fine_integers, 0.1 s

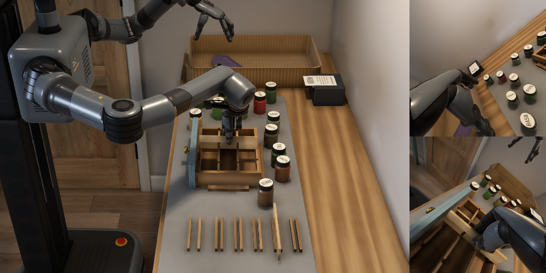R 580 -94 99, -2 -14 -99, -10 99 -14, 0, tips 16 40 123, 24 56 125, 6 55 124, -14 43 57. L 518 315 256, 0 0 -100, -100 0 0, 96, tips 17 13 122, 29 -106 123, 6 -107 125, -18 -107 121. Camera 599 -1515 1034, -5 84 -55, 100 5 -2
58007,-9418,9903,1589,-31066,2173,0,1633,3967,12341,2431,5614,12475,560,5488,12410,-1357,4300,5672,51755,31546,25572,22210,-22210,5,9600,1685,1264,12196,2906,-10599,12349,560,-10691,12459,-1799,-10702,12099

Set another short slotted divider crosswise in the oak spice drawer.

58067,-9913,9801,1587,-31173,-40,0,2362,7588,10335,2232,3431,11389,560,3724,11328,-1348,4309,5674,51758,31542,25576,22218,-22204,1,9600,1684,1264,12196,2906,-10599,12349,560,-10691,12459,-1799,-10702,12099
